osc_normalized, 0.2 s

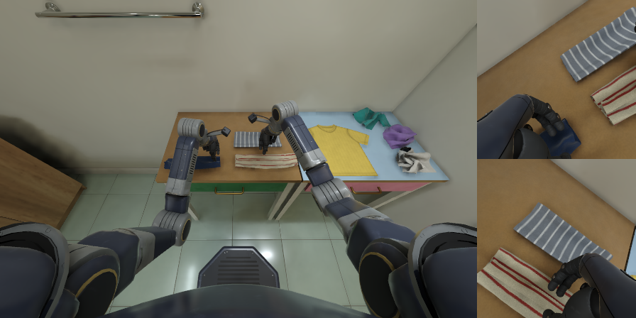R 569 -115 872, -38 9 -92, 92 4 -38, 24, tips 15 27 124, 24 67 126, 6 67 125, -10 41 66, -21 39 59. L 537 105 870, -23 -13 -97, -97 1 23, 30, tips 15 -24 124, 24 -69 126, 7 -69 125, -10 -41 66, -22 -39 60. Base. Head 0 54. Camera 108 0 1447, 58 0 -82, 0 -100 0

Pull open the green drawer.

[0.000, 0.000, 0.000, 0.000, 0.000, 0.000, 0.49, 0.000, 0.000, 0.000, 0.000, 0.000, 0.000, 0.000, 0.000, 0.000, 0.000, 0.000, 0.000, 0.000, 0.000, 0.000, -0.146, -0.009, -0.006, -0.047, -0.190, 0.027, 0.38, 0.000, 0.000, 0.000, 0.000, 0.000, 0.000, 0.000, 0.000, 0.000, 0.000, 0.000, 0.000, 0.000, 0.000, 0.000, 0.000, 0.000, 0.000, 0.000, 0.000]
